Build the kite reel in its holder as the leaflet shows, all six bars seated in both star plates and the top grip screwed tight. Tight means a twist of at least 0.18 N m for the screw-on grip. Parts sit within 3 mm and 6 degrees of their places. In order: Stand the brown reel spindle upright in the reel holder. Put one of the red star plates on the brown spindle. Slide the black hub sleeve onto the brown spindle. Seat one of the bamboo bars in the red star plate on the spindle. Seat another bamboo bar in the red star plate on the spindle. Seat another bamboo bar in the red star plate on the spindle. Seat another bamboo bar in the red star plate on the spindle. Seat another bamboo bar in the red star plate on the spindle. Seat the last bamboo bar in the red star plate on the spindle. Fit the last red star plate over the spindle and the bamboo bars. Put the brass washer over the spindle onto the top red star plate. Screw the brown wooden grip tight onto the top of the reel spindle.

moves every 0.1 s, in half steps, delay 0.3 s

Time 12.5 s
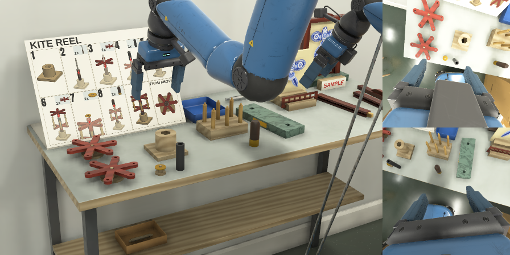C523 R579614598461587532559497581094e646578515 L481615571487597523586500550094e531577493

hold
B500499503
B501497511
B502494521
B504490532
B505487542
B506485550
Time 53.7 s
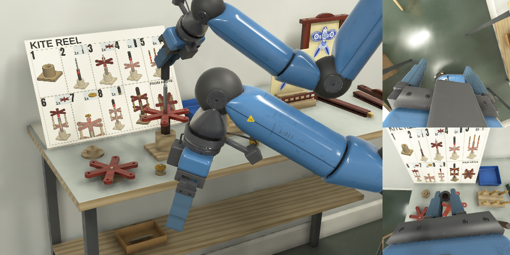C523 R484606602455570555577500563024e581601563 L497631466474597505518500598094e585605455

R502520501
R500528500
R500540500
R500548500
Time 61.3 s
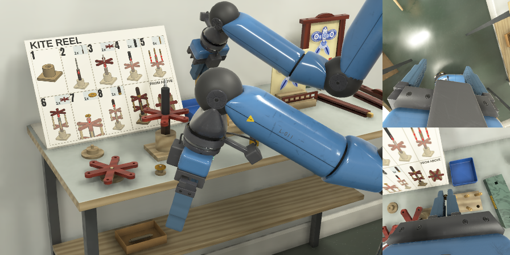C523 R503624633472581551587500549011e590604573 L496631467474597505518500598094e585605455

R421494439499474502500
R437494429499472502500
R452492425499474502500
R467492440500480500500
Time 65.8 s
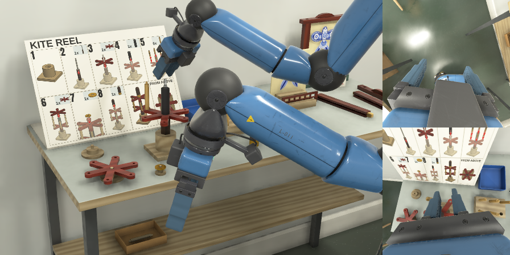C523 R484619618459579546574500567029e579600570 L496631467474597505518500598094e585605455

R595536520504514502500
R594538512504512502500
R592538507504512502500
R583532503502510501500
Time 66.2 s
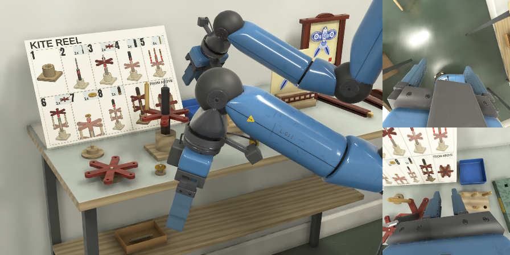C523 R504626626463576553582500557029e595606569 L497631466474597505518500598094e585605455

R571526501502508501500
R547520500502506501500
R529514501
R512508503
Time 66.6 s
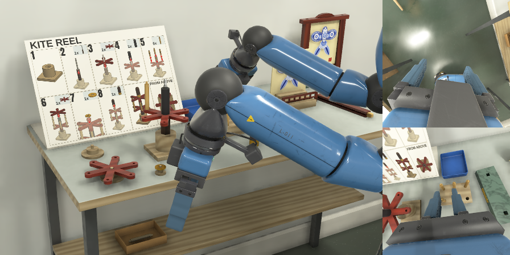C523 R524634627466575557586501550029e612610563 L497631467474597505518500598094e585605455

R503508504
R499506502
hold
hold
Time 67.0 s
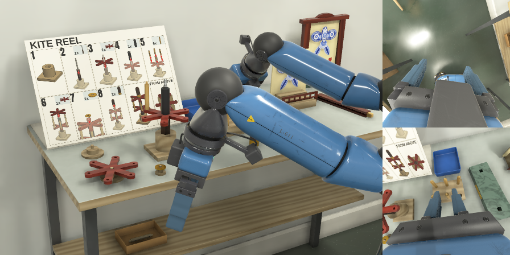C523 R529637627467574558587500549029e619610560 L497631466474597505518500598094e585605455

R498500499
hold
R500500500
R500502500
R498514504
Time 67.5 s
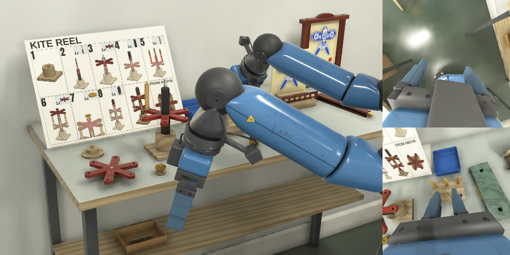C523 R529637627467575558587500549029e619610560 L497631466474597505518500598094e585605455

R496528507
R493544510
R489552513
R492544512
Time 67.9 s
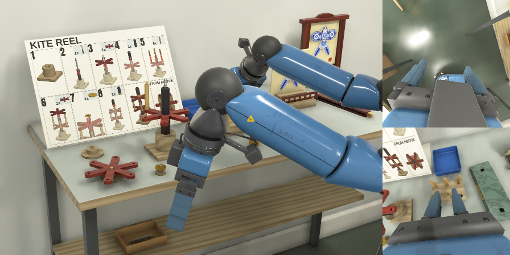C523 R529640628467575558587500549029e619610560 L497631466474597505518500598094e585605455

R498530508
R501514503
hold
hold
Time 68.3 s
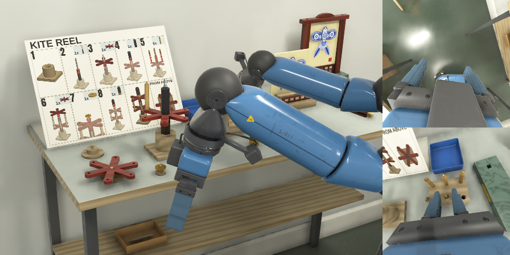C523 R527650631467575558587500549029e617610561 L496631467474597505518500598094e585605455

R500500500500500500472
hold
hold
hold
hold
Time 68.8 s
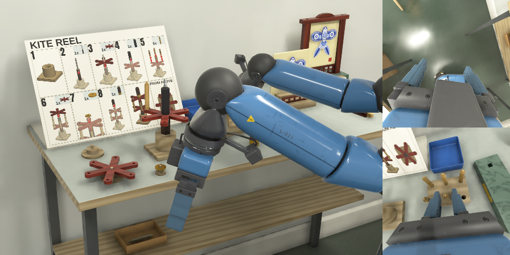C523 R527651631467575558587500549029e617610561 L497631466474597505518500598094e585605455

hold
R500498500
R500490500
R500480500
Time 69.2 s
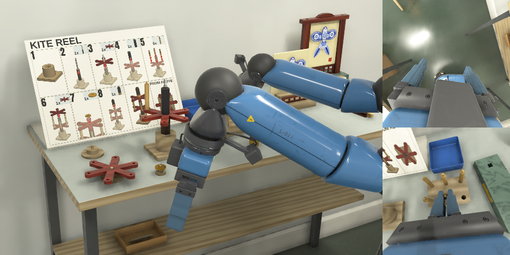C523 R527651631467575558587500549011e617610561 L497631466474597505518500598094e585605455

R500462500
R499448497
R499442479501496498500
R498444459501492498500
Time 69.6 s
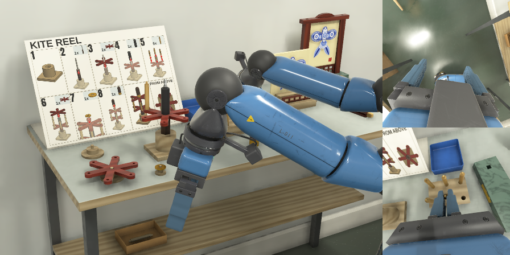C523 R527648631467575558587500549011e617610561 L496631467474597505518500598094e585605455

R490448437500486500500
R482448422500482500500
R468444420500480500500
R452442425500480500500
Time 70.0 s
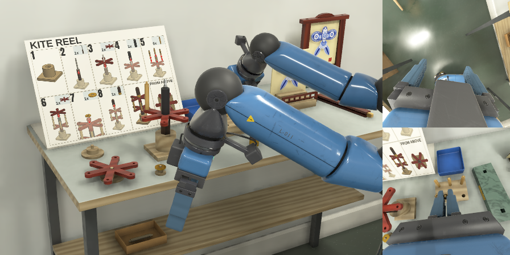C523 R526635624465574557585500552011e617610560 L496631467474597505518500598094e585605455

R438452432500480500500
R425466435499480502500
R417486442497480501500
R417502451498482499500
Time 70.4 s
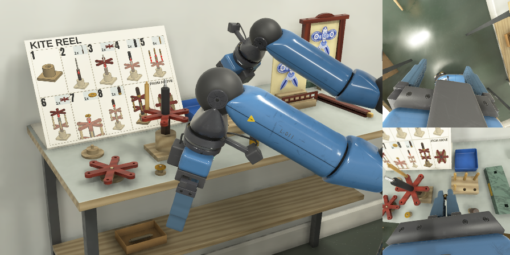C523 R518623607457574552577499564011e616610560 L497631466474597505518500598094e585605455

R434508466500486500500
R457506479499490502500
R478506489
R495506497
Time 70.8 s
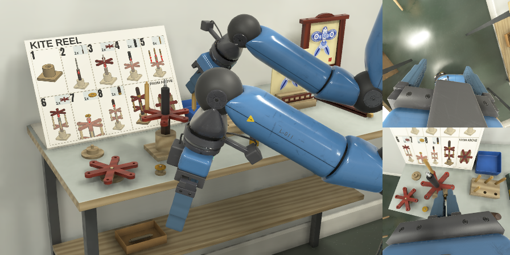C523 R500621596451575545567499574011e604609561 L496631466474597505518500598094e585605455

R502504501
R502504501
R500504500
hold
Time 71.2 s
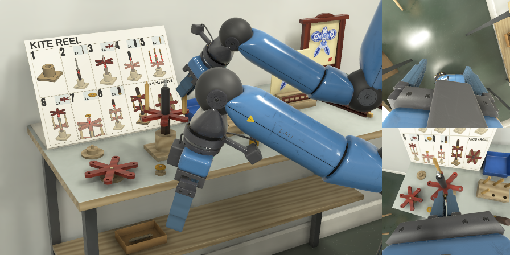C523 R496622594449574543565500576011e600608561 L497631467474597505518500598094e585605455

hold
hold
R503502499
R504504497
hold
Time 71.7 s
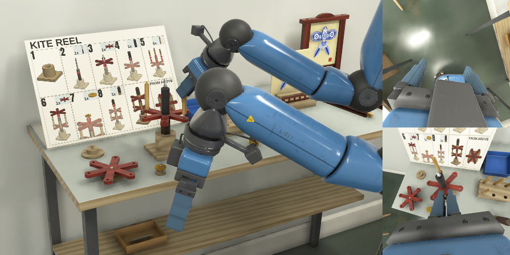C523 R496623594449574543565500576011e600608561 L496631466474597505518500598094e585605455

R500502500
R500504500
R500506500
R500504500
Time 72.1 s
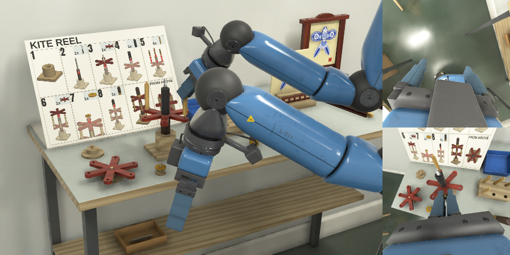C523 R497624593449574543565500576011e601608561 L497631466474597505518500598094e585605455

R500504500
R500504500
R500504500
hold
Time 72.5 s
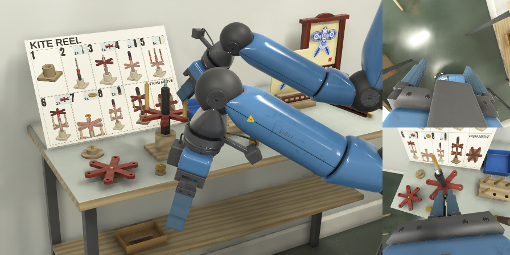C523 R497625593449574543565500576011e601608561 L496631467474597505518500598094e585605455

hold
R502500501
hold
hold
hold
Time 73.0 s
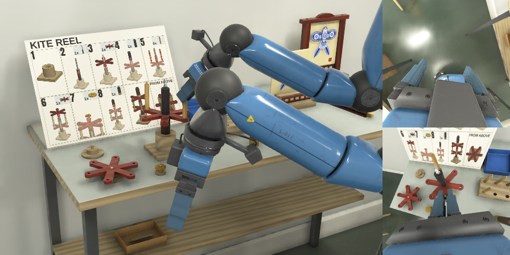C523 R496626593449574543565500576011e602608561 L496631466474597505518500598094e585605455

R500500500500500500518
hold
hold
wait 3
R504494497
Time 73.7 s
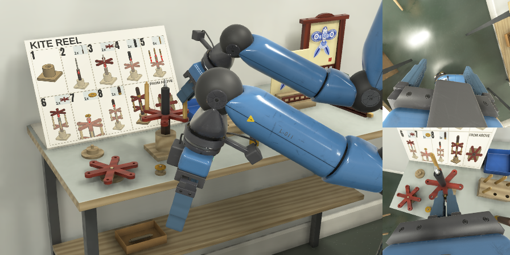C523 R497626594449574543565500576011e602608561 L496631466474597505518500598094e585605455

R509486491
R518474486
R528460483
R536454500500506500500
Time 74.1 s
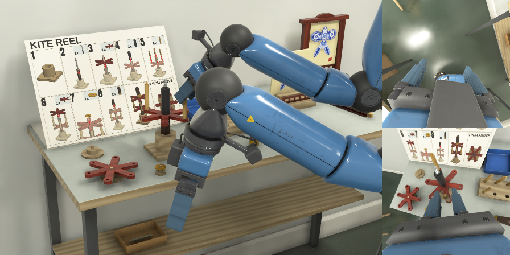C523 R497626593449574543565500576029e602608561 L496631467474597505518500598094e585605455

R539454534501516498500
R541470567501524498500
R542500583500526500500
R542532583500526500500
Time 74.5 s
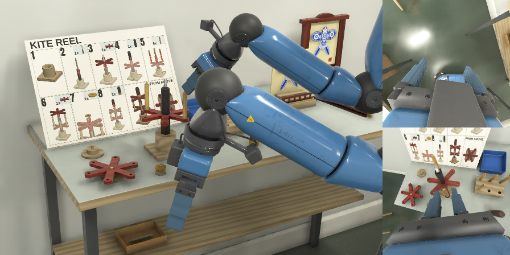C523 R503618591449574544566500575029e604609560 L497631466474597505518500598094e585605455

R539556575500524500500
R534570563500522500500
R529576554500518500500
R520566541503512499500
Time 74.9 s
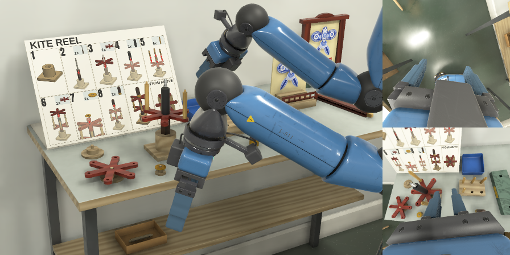C523 R512617607459574553579500562029e606609562 L496631467474597505518500598094e585605455

R515548525503508499500
R507528512500506500500
R504516506
R500508504
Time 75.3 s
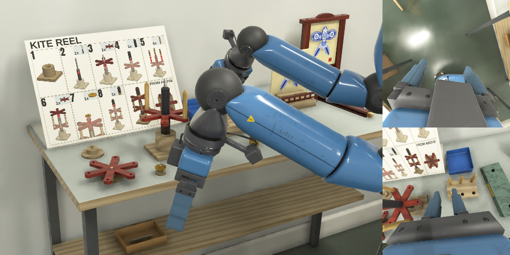C523 R518633620467574558586500550029e611610562 L497631466474597505518500598094e585605455

R499504502
hold
hold
R498514504
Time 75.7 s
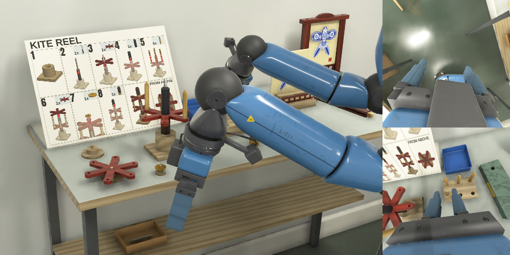C523 R519637622468574559588500548029e612610562 L497631466474597505518500598094e585605455

R496530509
R493546514
R492554516
R494546513
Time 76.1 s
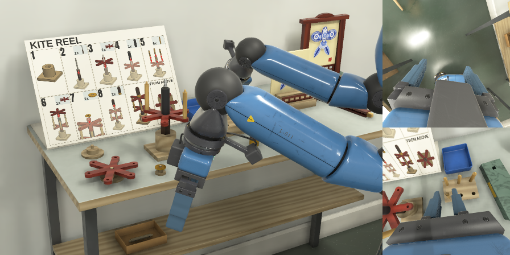C523 R518640622468575559588500548029e611610562 L497631466474597505518500598094e585605455

R496530509
R498514504
hold
hold
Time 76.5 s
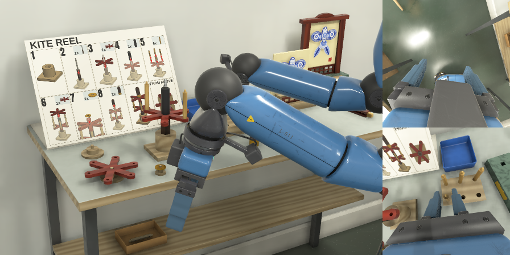C523 R517650625468575559588500548029e610610563 L496631467474597505518500598094e585605455

R500498500499500502472
hold
hold
hold
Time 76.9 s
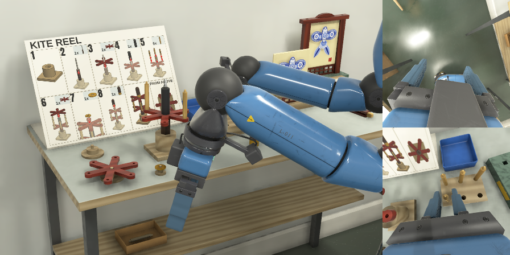C523 R517651626468574559588500548029e610610563 L497631466474597505518500598094e585605455

hold
hold
hold
R500492500
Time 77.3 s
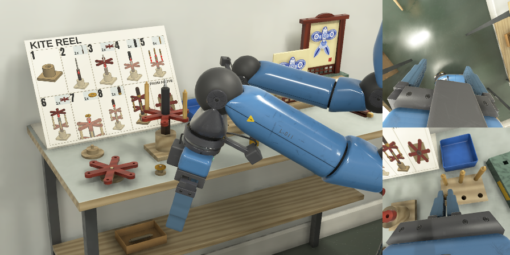C523 R517651626468574558588500548011e610610563 L497631466474597505518500598094e585605455

R502480501
R502462501
R498446499
R487432498500498500500
R474426498501496498500
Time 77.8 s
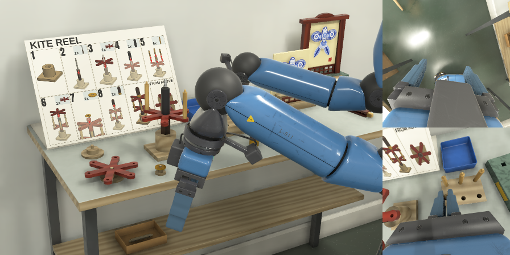C523 R517648626468574558588500548011e610610563 L496631467474597505518500598094e585605455

R457418497501496498500
R444414497500494500500
R437414496500494500500
R437414496500494500500
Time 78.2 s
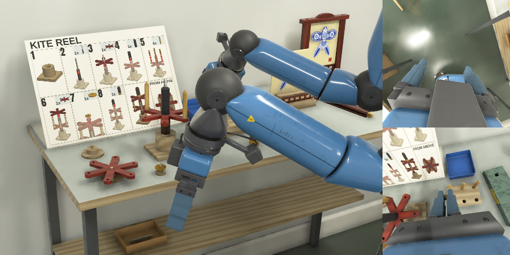C523 R513633625467574558587500550011e606609564 L497631466474597505518500598094e585605455

R438414494500492500500
R438414490500492500500
R436416485500490500500
R433420478499490502500
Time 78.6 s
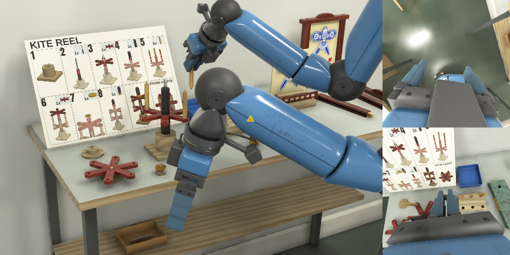C523 R499613625464574557584500554011e591605569 L496631467474597505518500598094e585605455

R433428469499488502500
R434440461500486500500
R437470447500484500500
R442506436500482500500
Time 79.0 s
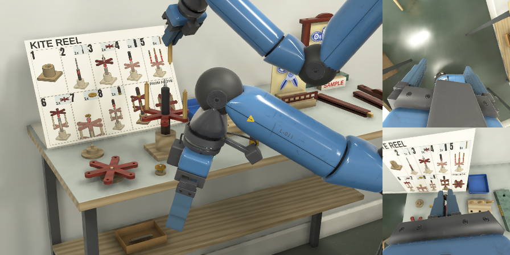C523 R484595621460574553580500560011e574597572 L496631467474597505518500598094e585605455

R464546438499484502500
R486574446501486503500
R500590453502490501500
R506592456500492500500
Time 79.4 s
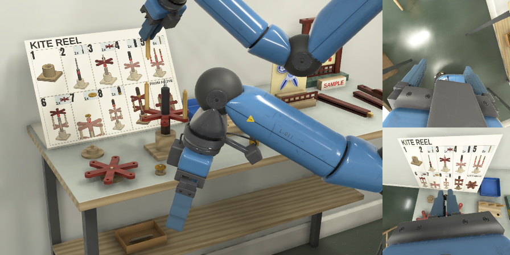C523 R471592609454575548572500569011e565591569 L496631466474597505518500598094e585605455

R506586461497492501500
R503572466499494502500
R502550477500496500500
R503530486500496500500
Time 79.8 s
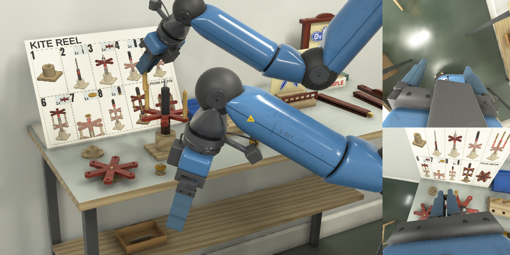C523 R471612598450574545567500575011e573597564 L497631467474597505518500598094e585605455

R503516495
R501508498
R500506500
R500504500
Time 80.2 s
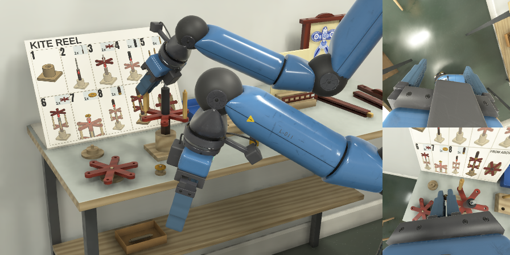C523 R471622594448574543564500577011e578600562 L496631466474597505518500598094e585605455

hold
R502500501
hold
R500500500
